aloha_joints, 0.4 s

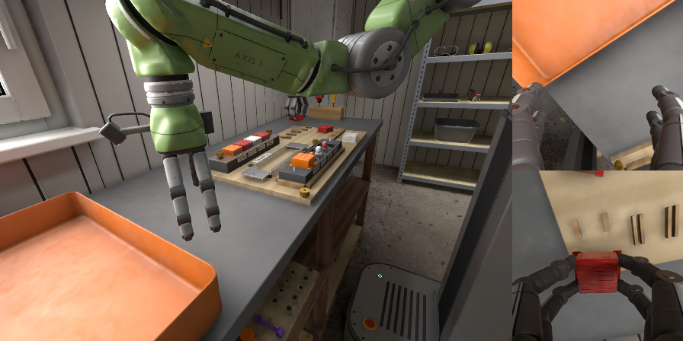R joints 6 34 7 60 136 125 52, 619 -255 929, 1 0 -100, 21 98 0, 44, tips 19 -30 146, 18 30 146, -18 30 146, -18 -30 146. L joints 50 34 1 76 124 143 -141, 413 597 967, 0 0 -100, 83 -56 0, 126, tips 18 74 147, 18 -74 147, -18 -74 147, -18 74 147. Torso joints 818. Base. Camera 144 801 1152, 52 -75 -40, -83 -55 -6
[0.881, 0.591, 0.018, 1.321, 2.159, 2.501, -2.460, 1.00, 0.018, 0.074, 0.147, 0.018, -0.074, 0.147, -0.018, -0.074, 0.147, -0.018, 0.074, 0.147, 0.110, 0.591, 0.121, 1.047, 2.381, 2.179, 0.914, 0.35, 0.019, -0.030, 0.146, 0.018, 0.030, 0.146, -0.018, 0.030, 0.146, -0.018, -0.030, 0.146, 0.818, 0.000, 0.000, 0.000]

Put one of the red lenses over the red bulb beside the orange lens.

[0.880, 0.591, 0.017, 1.320, 2.159, 2.501, -2.459, 1.00, 0.018, 0.074, 0.147, 0.018, -0.074, 0.147, -0.018, -0.074, 0.147, -0.018, 0.074, 0.147, -0.007, 0.403, 0.300, 1.207, 2.185, 2.457, 0.606, 0.23, 0.019, -0.020, 0.143, 0.018, 0.014, 0.142, -0.018, 0.013, 0.142, -0.018, -0.013, 0.142, 0.818, 0.000, 0.000, 0.000]
